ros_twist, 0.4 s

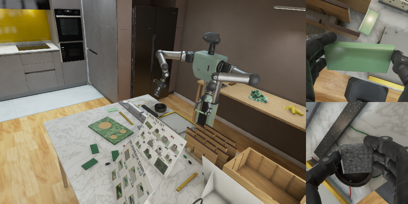R 491 -285 163, 43 -6 -90, -69 -66 -28, 46, tips 0 -33 145, 23 18 144, 0 31 147, -23 31 146. L 518 326 263, 47 9 -88, 21 -98 1, 98, tips 0 60 145, 23 -37 147, 0 -55 147, -23 -55 147. Base. Camera 1787 1107 1080, -59 -65 -47, -76 64 7

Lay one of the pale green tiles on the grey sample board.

right_twist: {linear: {x: 0.000, y: 0.000, z: 0.000}, angular: {x: 0.00, y: 0.00, z: 0.00}}
right_gripper: {position: 0.031}
right_thumb: {thumb_x: 0.000, thumb_y: 0.000, thumb_z: 0.000}
right_index: {index_x: 0.000, index_y: 0.000, index_z: 0.000}
right_middle: {middle_x: 0.000, middle_y: 0.000, middle_z: 0.000}
right_ring: {ring_x: 0.000, ring_y: 0.000, ring_z: 0.000}
left_twist: {linear: {x: 0.000, y: -0.001, z: 0.000}, angular: {x: 0.00, y: 0.00, z: 0.00}}
left_gripper: {position: 0.083}
left_thumb: {thumb_x: 0.000, thumb_y: 0.000, thumb_z: 0.000}
left_index: {index_x: 0.000, index_y: 0.000, index_z: 0.000}
left_middle: {middle_x: 0.000, middle_y: 0.000, middle_z: 0.000}
left_ring: {ring_x: 0.000, ring_y: 0.000, ring_z: 0.000}
cmd_vel: {linear: {x: 0.020, y: 0.055}, angular: {z: -0.073}}
